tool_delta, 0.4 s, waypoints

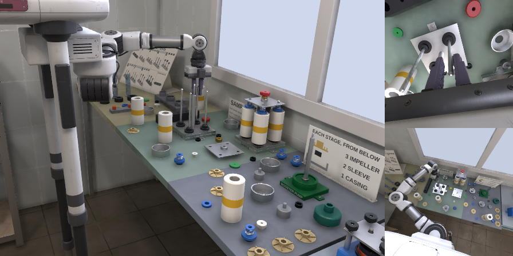R 37 419 1506, 1 100 0, 91 -1 41, 18. Base. Camera 588, 1 36 93, 100 -4 0

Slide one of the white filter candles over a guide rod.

R498500443500500500540 B500500500
